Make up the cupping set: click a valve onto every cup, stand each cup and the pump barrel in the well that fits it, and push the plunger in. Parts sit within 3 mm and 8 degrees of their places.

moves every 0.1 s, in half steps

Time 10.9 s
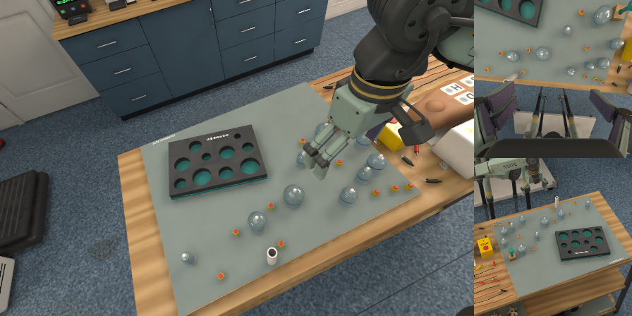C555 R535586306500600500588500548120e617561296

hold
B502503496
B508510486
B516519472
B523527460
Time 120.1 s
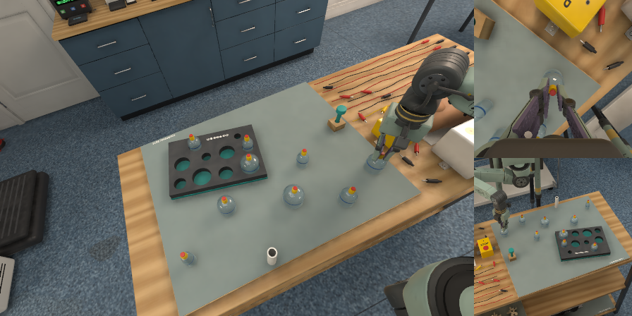C555 R581632336500600500586500449013e644586273

R500496500
R498484501
R491466501
R467448504
R443438511
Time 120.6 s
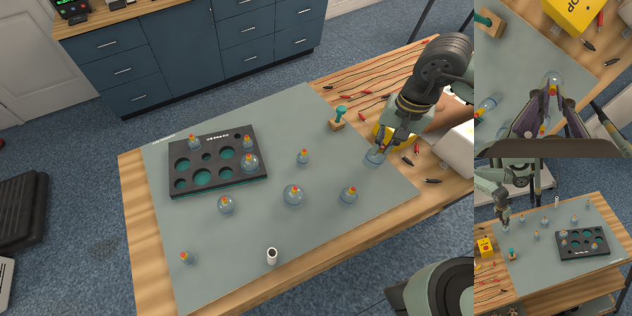C555 R577623336500600500586500449013e642583275

R420438513
R407448515
R401458516e439450561
R398464518e436458563
R399470517e436488577
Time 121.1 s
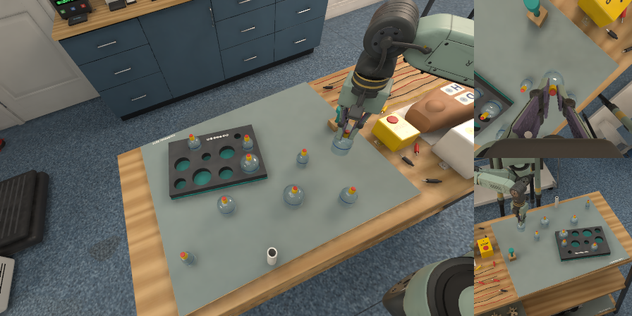C555 R551610341501600499586499449013e627569292

R395472518e431494578
R395474518e423498576
R392474517e416502573
R395480518
R393482519
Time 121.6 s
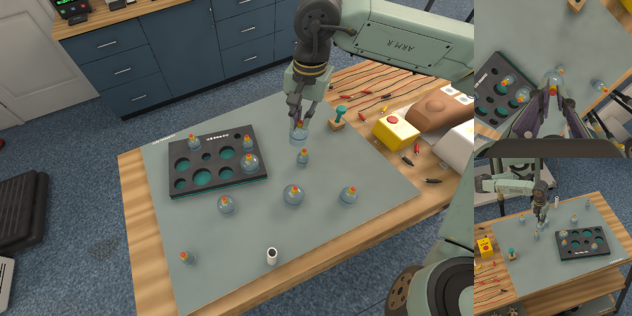C555 R522604346501600499586499449013e605568312

R395484518
R393486519e403508548
R393494519e401518545
R393502519
R395512518
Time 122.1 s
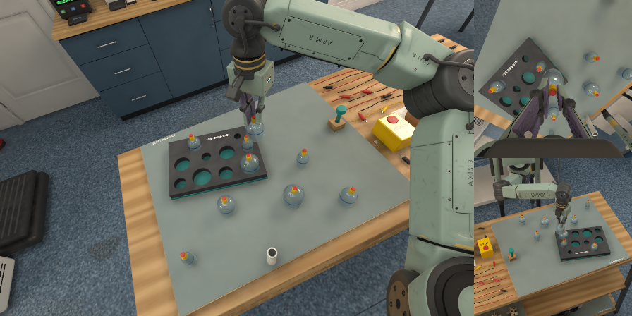C555 R493602350501600499586499449013e577568323

R397524517
R408544516
R424560515
R448572512
R474574507
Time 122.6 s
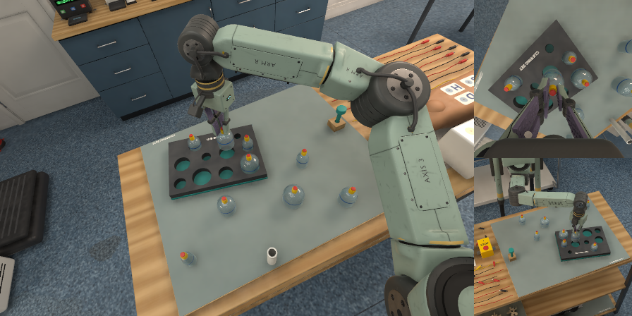C555 R473616354501600499586499449013e557574328

R491560504
R497540502
R501516502
R501506502
R500500500
hold
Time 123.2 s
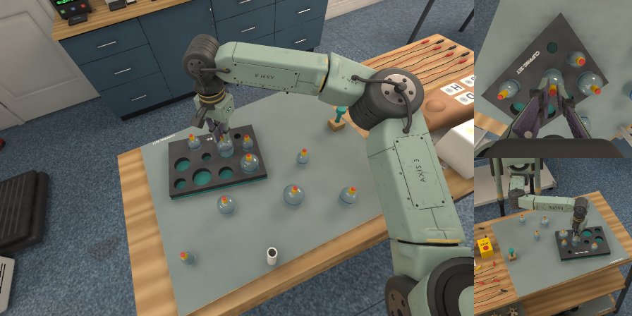C555 R472623354500600500586500449013e558578329

hold
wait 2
R502502499
hold
R500504500
R500506500
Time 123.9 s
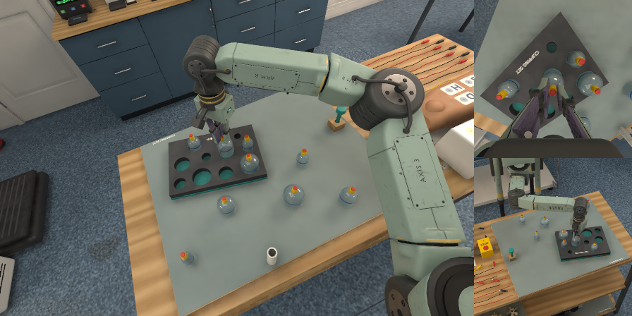C555 R472624354500600500586500449013e558579330

R500508500
R500508500
R500508500
R500508500
hold
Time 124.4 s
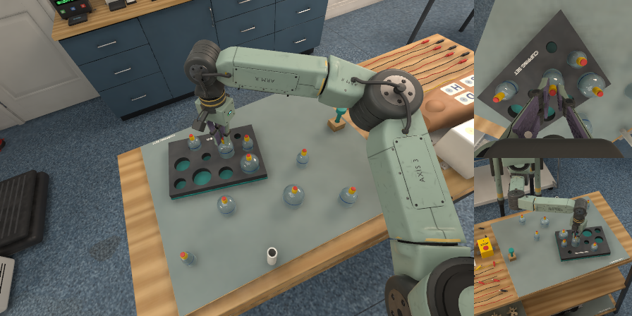C555 R473626354500600500586500449013e558580330

R500502500
hold
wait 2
R500506500
R500514500
R500518500
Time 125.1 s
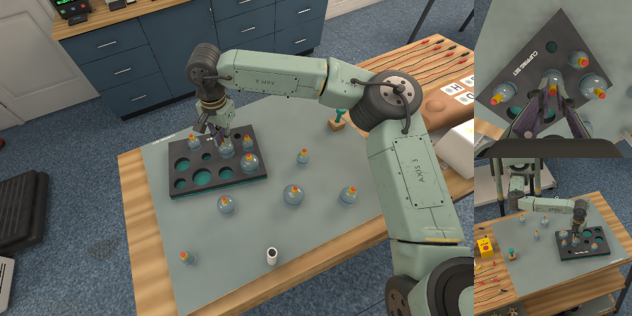C555 R473628354500600500586500449013e559580330

R500514500
R500510500
R500506500500500500518
hold
hold
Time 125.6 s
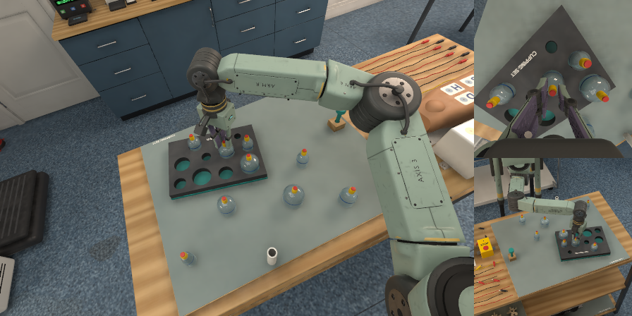C555 R473630354500600500586500449022e559581331

hold
hold
hold
R500496500
R500482500
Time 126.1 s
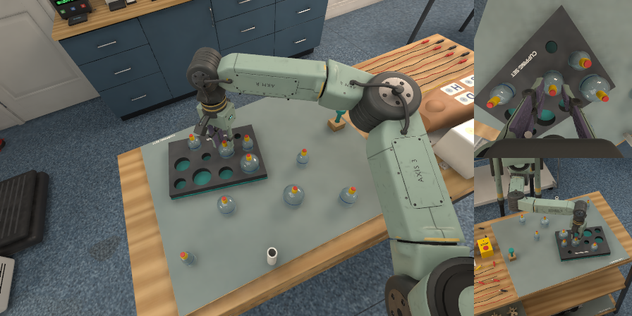C555 R473629354500600500586500449031e559581331

R504466500
R523444495
R544432491
R571440485
R591462482
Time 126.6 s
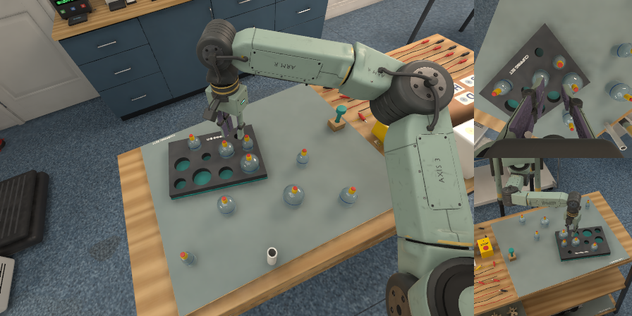C555 R484615351500600500586500449031e566575328

R605480482
R606494480
R607504478
R610510479
R607516478
